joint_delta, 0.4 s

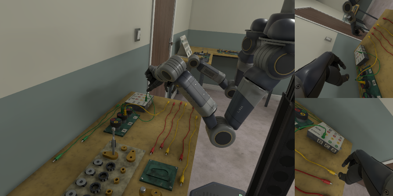R joints 56 21 -61 108 11 -80 15, 492 -227 886, 2 0 -100, 100 -5 2, 9, tips 15 29 124, 15 64 125, 6 44 75, -10 41 66, -21 39 59. L joints 17 27 -2 108 56 -94 -75, 511 145 1032, 57 -18 -80, -15 94 -32, 7, tips 15 -31 124, 16 -63 125, 6 -43 74, -10 -40 66, -22 -39 60. Torso joints 602. Base. Camera 268 914 1333, 28 -87 -40, -94 -33 6

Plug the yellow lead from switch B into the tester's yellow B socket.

R533453490479475545464501t500500500i500499500m500500500l500500500 L496495498517498497513501t500500500i500501500m500500499r500500500l500500500 B500500500
